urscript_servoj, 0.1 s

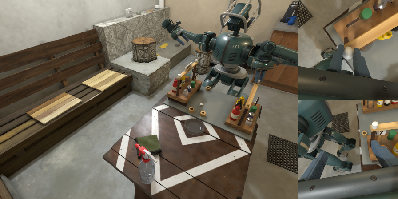R joints 131 76 -105 101 -20 96 -66, 325 -257 340, -25 79 -57, 95 30 0, 92. L joints 130 76 -97 133 -73 111 -68, 306 322 225, 12 17 -98, 82 -57 0, 21. Torso joints 240. Base. Camera 1406 485 784, -52 -58 -63, -73 68 -3
servoj([2.2875, 1.3299, -1.8278, 1.7602, -0.3522, 1.6764, -1.1548]) # right
rq_move(41) # right
servoj([2.2619, 1.3278, -1.7015, 2.3158, -1.2719, 1.9316, -1.1883]) # left
rq_move(207) # left
set_torso([0.240])
set_base([0.000, 0.000, 0.0000])

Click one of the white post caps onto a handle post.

servoj([2.2411, 1.3350, -1.7112, 2.3302, -1.2958, 1.9116, -1.1854]) # left
rq_move(252) # left
set_base([0.000, 0.000, -0.0001])
